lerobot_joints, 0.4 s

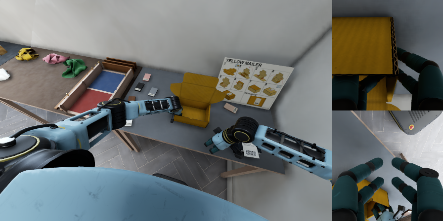R joints 58 57 -89 121 65 -66 -75, 356 -143 959, 0 21 -98, -78 62 13, 12, tips 19 -14 131, 19 14 131, -19 14 131, -19 -14 131. L joints 50 13 -83 57 34 -53 -30, 574 83 843, 41 1 -91, -1 100 0, 6, tips 19 14 129, 19 -8 127, -19 -7 130, -19 14 130. Torso joints 863. Base. Camera 122 19 1549, 52 15 -84, 28 -96 0
{"right_j1.pos": 57.6, "right_j2.pos": 56.5, "right_j3.pos": -89.4, "right_j4.pos": 120.7, "right_j5.pos": 65.5, "right_j6.pos": -65.9, "right_j7.pos": -74.9, "right_grip.pos": 11, "right_thumb_x.pos": 18.6, "right_thumb_y.pos": -14.4, "right_thumb_z.pos": 131.0, "right_index_x.pos": 18.6, "right_index_y.pos": 13.9, "right_index_z.pos": 131.0, "right_middle_x.pos": -18.6, "right_middle_y.pos": 14.4, "right_middle_z.pos": 131.0, "right_ring_x.pos": -18.6, "right_ring_y.pos": -14.2, "right_ring_z.pos": 131.4, "left_j1.pos": 49.5, "left_j2.pos": 13.1, "left_j3.pos": -82.5, "left_j4.pos": 57.0, "left_j5.pos": 34.3, "left_j6.pos": -53.2, "left_j7.pos": -30.1, "left_grip.pos": 5, "left_thumb_x.pos": 18.8, "left_thumb_y.pos": 13.9, "left_thumb_z.pos": 129.2, "left_index_x.pos": 18.6, "left_index_y.pos": -8.1, "left_index_z.pos": 127.5, "left_middle_x.pos": -18.6, "left_middle_y.pos": -6.7, "left_middle_z.pos": 130.4, "left_ring_x.pos": -18.6, "left_ring_y.pos": 13.8, "left_ring_z.pos": 130.2, "t1.pos": 862.5, "forward.pos": 0.0, "left.pos": 0.0, "turn_left.pos": 0.0}

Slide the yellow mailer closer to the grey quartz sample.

{"right_j1.pos": 57.6, "right_j2.pos": 56.6, "right_j3.pos": -89.5, "right_j4.pos": 121.0, "right_j5.pos": 65.3, "right_j6.pos": -65.9, "right_j7.pos": -74.6, "right_grip.pos": 11, "right_thumb_x.pos": 18.6, "right_thumb_y.pos": -14.7, "right_thumb_z.pos": 130.7, "right_index_x.pos": 18.6, "right_index_y.pos": 14.1, "right_index_z.pos": 130.8, "right_middle_x.pos": -18.6, "right_middle_y.pos": 14.5, "right_middle_z.pos": 130.9, "right_ring_x.pos": -18.6, "right_ring_y.pos": -15.2, "right_ring_z.pos": 132.0, "left_j1.pos": 49.4, "left_j2.pos": 13.8, "left_j3.pos": -82.5, "left_j4.pos": 58.1, "left_j5.pos": 34.2, "left_j6.pos": -53.5, "left_j7.pos": -29.8, "left_grip.pos": 0, "left_thumb_x.pos": 18.8, "left_thumb_y.pos": 11.4, "left_thumb_z.pos": 128.7, "left_index_x.pos": 18.6, "left_index_y.pos": -4.1, "left_index_z.pos": 125.3, "left_middle_x.pos": -18.6, "left_middle_y.pos": 5.3, "left_middle_z.pos": 124.4, "left_ring_x.pos": -18.6, "left_ring_y.pos": 2.8, "left_ring_z.pos": 125.7, "t1.pos": 862.6, "forward.pos": -0.1, "left.pos": 0.0, "turn_left.pos": 0.0}
